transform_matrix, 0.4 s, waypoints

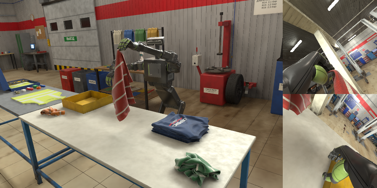R 477 -238 246, 1 -1 -100, 100 0 1, 50, tips 15 14 124, 21 79 125, 4 80 125, -13 80 122, -28 82 109. L 720 143 616, 90 6 -42, -42 -3 -91, 0, tips 16 -34 123, 22 -51 126, 3 -47 126, -12 -47 122, -27 -49 110. Base. Camera 1837 1257 729, -73 -61 -29, -63 78 -6
right matrix: 0.000 1.000 0.005 0.477 1.000 0.000 -0.008 -0.238 -0.008 0.005 -1.000 0.246; gripper: 0.050; thumb: 0.015 0.014 0.124; index: 0.021 0.079 0.125; middle: 0.004 0.080 0.125; ring: -0.013 0.080 0.122; little: -0.028 0.082 0.109
left matrix: 0.069 -0.423 0.904 0.720 -0.998 -0.031 0.062 0.143 0.002 -0.906 -0.424 0.616; gripper: 0.000; thumb: 0.016 -0.034 0.123; index: 0.022 -0.051 0.126; middle: 0.003 -0.047 0.126; ring: -0.012 -0.047 0.122; little: -0.027 -0.049 0.110
base: 0.000 0.000 0.000

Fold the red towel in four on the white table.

right matrix: 0.001 1.000 0.005 0.478 1.000 -0.001 -0.007 -0.240 -0.007 0.005 -1.000 0.246; thumb: 0.015 0.014 0.125; little: -0.027 0.082 0.109
left matrix: 0.069 -0.423 0.904 0.721 -0.998 -0.029 0.063 0.140 0.000 -0.906 -0.424 0.617; thumb: 0.019 -0.066 0.108; index: 0.018 -0.028 0.115; middle: 0.005 -0.037 0.120; ring: -0.012 -0.048 0.122; little: -0.028 -0.049 0.109
base: 0.000 0.000 -0.001
